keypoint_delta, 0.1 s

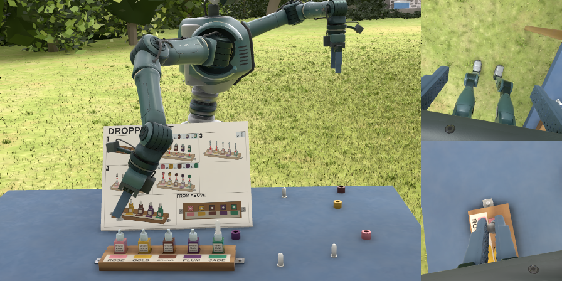R -243 484 1223, -50 87 3, 6 0 100, 10. L 443 261 1974, 0 100 0, -8 0 -100, 110. Base. Camera 612, -1 25 97, 100 4 0

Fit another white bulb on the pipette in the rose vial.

R495515499500500512500500493 L500501500 B500500500
